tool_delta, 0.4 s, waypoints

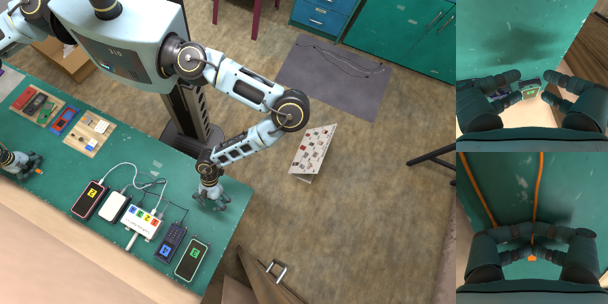R -843 983 265, -1 100 0, 45 0 89, 0, tips 19 -4 108, 19 7 108, -19 6 104, -19 -7 104. L -63 906 94, 3 84 -54, 88 -27 -38, 28, tips 19 22 109, 19 -22 109, -19 -22 109, -19 22 109. Base. Camera 1774, -1 95 32, 100 1 0

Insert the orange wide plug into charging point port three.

R501501497500500500500t500513489i500481483m500489491r500512491 L499499500500500500501t500500500i500500500m500500500r500500500
